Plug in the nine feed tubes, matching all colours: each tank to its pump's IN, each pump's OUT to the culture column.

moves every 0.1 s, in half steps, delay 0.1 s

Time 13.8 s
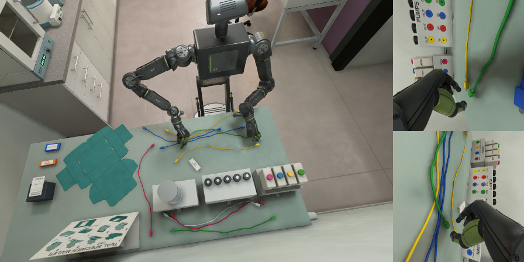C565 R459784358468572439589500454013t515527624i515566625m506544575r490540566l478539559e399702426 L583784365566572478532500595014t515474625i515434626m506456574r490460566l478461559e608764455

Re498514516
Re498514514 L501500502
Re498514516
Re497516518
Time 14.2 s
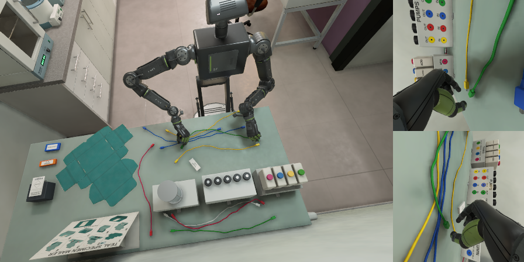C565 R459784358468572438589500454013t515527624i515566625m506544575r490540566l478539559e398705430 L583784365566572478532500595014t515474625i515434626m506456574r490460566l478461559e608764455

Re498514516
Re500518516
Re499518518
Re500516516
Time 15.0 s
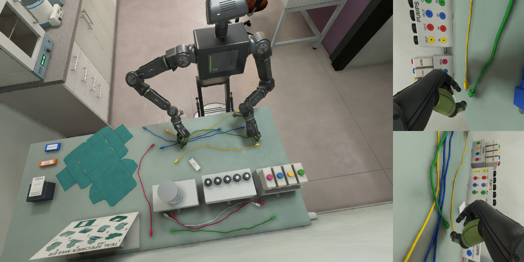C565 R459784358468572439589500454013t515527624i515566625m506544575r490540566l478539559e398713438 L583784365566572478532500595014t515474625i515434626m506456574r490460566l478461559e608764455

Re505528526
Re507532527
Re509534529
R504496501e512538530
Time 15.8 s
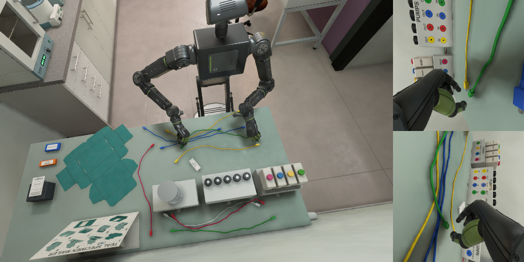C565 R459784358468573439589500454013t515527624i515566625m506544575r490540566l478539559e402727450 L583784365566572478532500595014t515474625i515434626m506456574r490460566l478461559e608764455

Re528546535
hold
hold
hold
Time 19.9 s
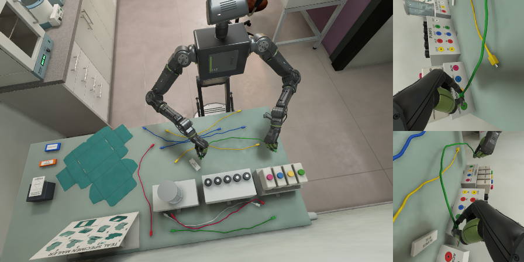C565 R494771332491572431599501488001t515535624i516558626m506545563r490542556l478542551e421741419 L602773340539572442583499555000t514464624i516442626m506455563r490457556l478459551e640739446

R550518468498482499500 L548516482502534501500t505474488i505525488e525454486
R545522465500480500500 L543520479502532501500e505480481
R535526462501482498500t502516495i503484494r500501500 L534524476502534501500t503480492i504519492m500500499e489500472
R528530460501482498500t502515495i503485495 L524524473499534502500t501489497i502512496l500499500
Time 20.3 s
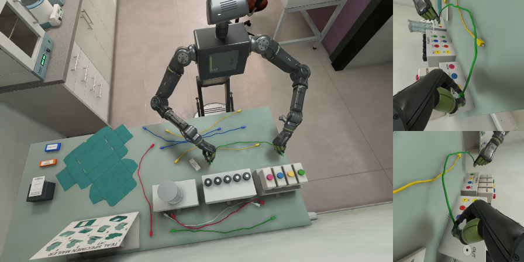C565 R505774325500572430600501501001t516535624i516558626m506545563r490542556l478542551e430741410 L611776336525572436594499535000t516464624i516442626m506455563r490457556l478459551e646729444

R516530463500486500500t502517494i503483493 L511520474499526502500
R508524469500492500500t502520493i503480492 L504518478500516500500i499514495
R503512482t501513496i501486495 L501508488t502488496i501513496
R499502496498498499500i501487495
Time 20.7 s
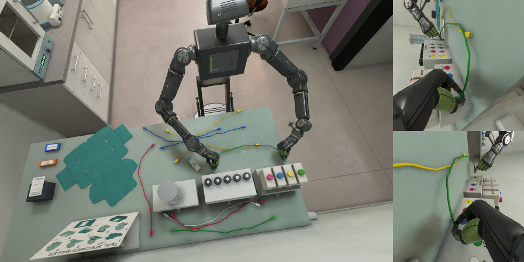C565 R511782316508572431599500513001t516536624i517558626m506545563r490543556l478542551e437741403 L616782329510573432599500514002t516464624i516442626m506455562r490457556l478458551e641732437

hold
hold
hold
L498498499500502500500
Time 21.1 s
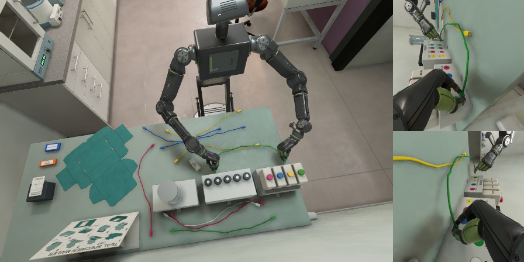C565 R511782315509572431599500513001t515535624i516558626m506545563r490543556l478542551e438741403 L616782329509573432599500514001t517464624i516441626m506455562r490457556l478458551e640732436

Lt499489496i502514495m500500501
R498500501
L499498504
R497498503
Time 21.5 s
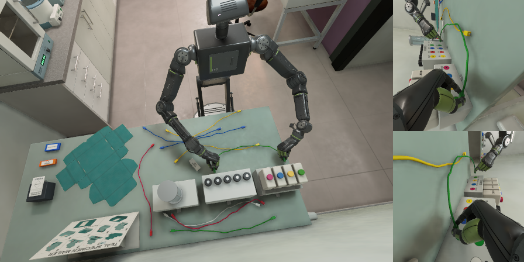C565 R511783315509572431599500513001t515535624i516558626m506545563r490543556l478542551e438741403 L616783328509573432599500513001t516464624i516442626m506455563r490457556l478458551e640733436

hold
hold
R500496494498498499500 L496494493498506499500
R499494487494496498500 L492492483498510499500
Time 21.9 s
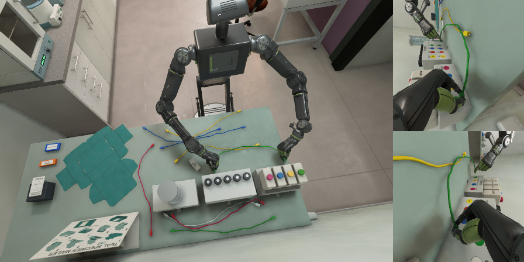C565 R511783315509572431599500513001t515535624i516558626m506545563r490543556l478542551e438741403 L616783329509573432599500513001t516465624i516442626m506455563r490457556l478458551e640733436

R500494484494496498500 L491492481498512499500
R502494486496496501500 L493492481498510499500
R501494490 L495494486500506500500
R500496492 L498494491
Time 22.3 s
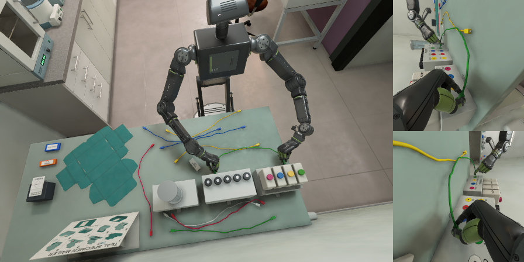C565 R511782311511569429599501516001t515535624i516558626m506545563r490543556l478542551e440740402 L614782324503571430600500505001t516465624i516442626m506455563r490457556l478458551e636733431

R500498492 L500496494
R500498492 L502496492
R500498492 L503496490t500487496i503514495
R499498489t501516494i503484494 L501498488t500484494i503517493
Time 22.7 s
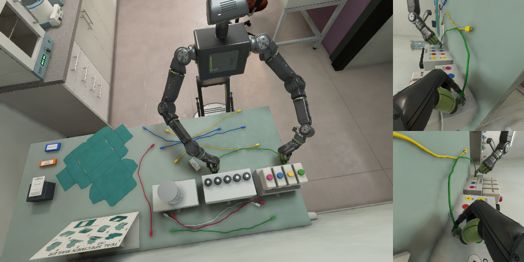C565 R512782309511569429599501517001t516535625i516558626m506545563r490543556l478542551e441740400 L614781323503572430600500504001t517464624i516442626m506455563r490457556l478458551e635732428

Rt500519493i503481493 L501498490t500482493i504520492
R498496491t500521492i504479491 Lt499479492i503522490
Rt500523491i504476490 Lt499478491i503525489
Rt500525490i505473488 Lt500475489i500527486
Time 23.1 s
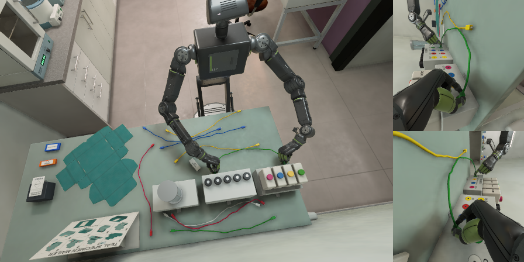C565 R512782309512569429599501517000t517536624i516558626m506545563r490543556l478542551e442740400 L615781322503572430600500504000t518463624i521442626m506455563r490457556l478458551e634732427

Rt500526489i504472487
Li502527487
hold
hold
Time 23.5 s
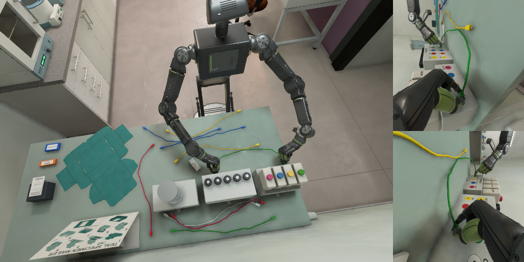C565 R512782309512569429599501517000t517537624i517558626m506545563r490543556l478542551e442740400 L615781322503572431600500504000t517463624i517442626m506455563r490457556l478458551e634732427

R496496491 L500496492
R495496488 L501496488
R496496484 L500496484
R496496478 L502496478
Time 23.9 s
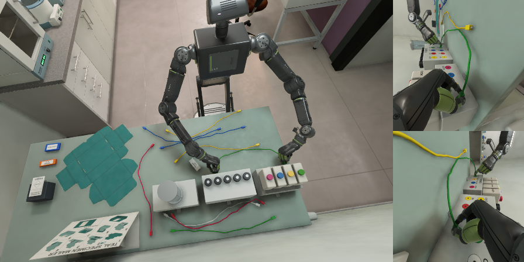C565 R512782309512570429599501517000t517537624i517559626m506545563r490543556l478542551e443740399 L615782322503572431600500503000t517463623i517442626m506455563r490457556l478458551e634732426

R496496476 L503496476
R497496474 L503496474
R494498476 L507498475
R492498475 L510498478
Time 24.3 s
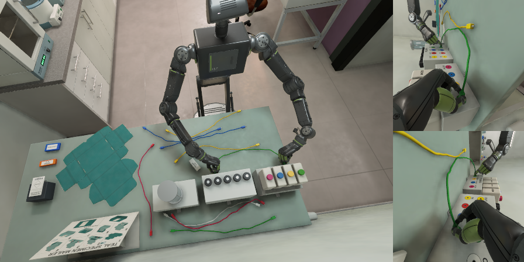C565 R512782308512570429598501517000t517537624i517559626m506545563r490543556l478542551e444740398 L614781321502572431600500503000t520462623i517441626m506455563r490457556l478458551e632732424

R492498475t501525489 L510498478
hold
hold
R496498476t501528487i504469484 L511500476t499475488i505532484
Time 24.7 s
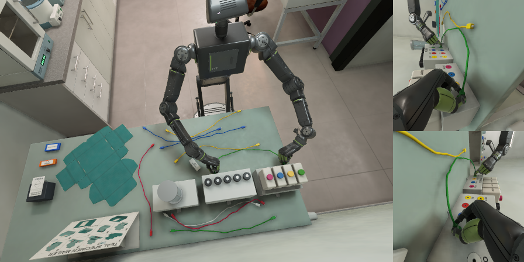C565 R511782308512570430598501518000t517537624i518559626m506545563r490543556l478542551e444739398 L615781321502573431600500503000t520461623i517440626m506455563r490457556l478458551e632732423

R499498475t502530485i505466482 L513500475t499473487i505534482
R500498471t502531485 L516498473t499473487i506535482
L515500475
R498496477i506466482 L515498475
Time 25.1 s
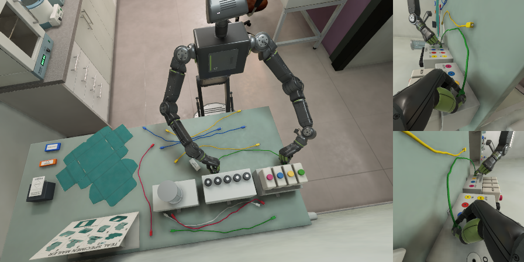C565 R512782307512570430598501518000t517537624i517558626m506545563r490543556l478542551e445739398 L615781320501573431600500502000t521460622i516440626m506455563r490457556l478458551e631731422

R499498475 L515500475
R499498473
R501498473 L517500476
hold
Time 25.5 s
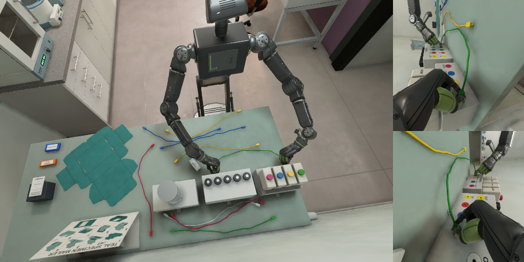C565 R512782307512570430598501518000t517537624i517558626m506545562r490543556l478542551e446739397 L616781320501573431600500502000t521460622i516440626m506455563r490457556l478458551e630731421

hold
R499496487 L508500488
R501496498 L502500499
R501496502 L499498502
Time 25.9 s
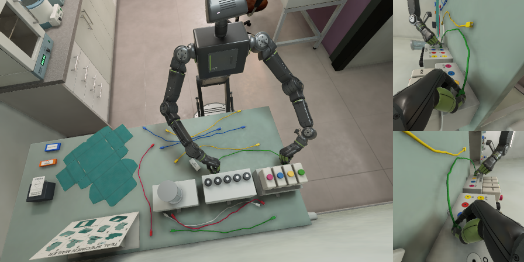C565 R512782307512570430598501517000t517537624i517558626m506545562r490543556l478542551e445739398 L616781320501572431600500502000t520460622i516440626m506455563r490457556l478458551e631731422

R501496504 L499498504
R501496504 L499498504t501472486
hold
hold
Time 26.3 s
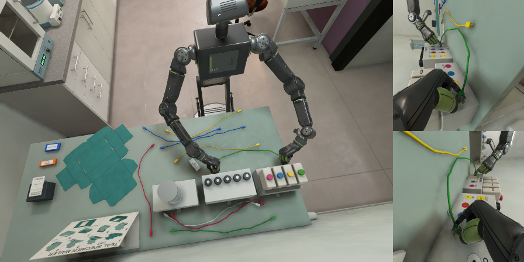C565 R512782307511569429599501517000t516537624i516558626m506545562r490543556l478542551e443740399 L615781320502572431600500503000t519461623i516440626m506455563r490457556l478458551e633732425

Rt503525489i505474488 Lt500480491i504524490
Rt501509497i501491497 Lt500493498i501509498
Rt500499500i500501500 Lt500501500i499499500
Rt500497500i500503500 Lt500503500i498498499
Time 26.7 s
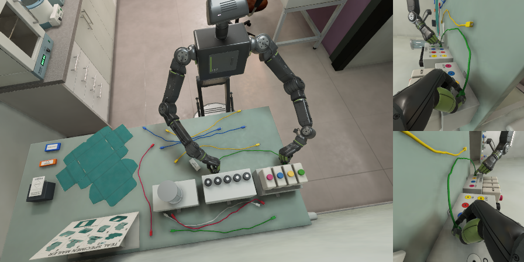C565 R512782307511569429599501517000t516536624i516558626m506545562r490543556l478542551e443740399 L615781320503572430600500504000t519462623i518440626m506455563r490457556l478458551e633732426

Rt500496500i500505500 Lt500505500i498496499
Rt499492499i499510499m500499505r500499502l500499504 Lt499510500i499493499m500502503r500502504l501502503
Ri499507500r500498506l500499503 L499496502t498509501m500501503r500501504l501503504
Rt499496500i499504500m500499508r500499504l501498506 Lt497506501i500498500m500501507r500502507l500501503
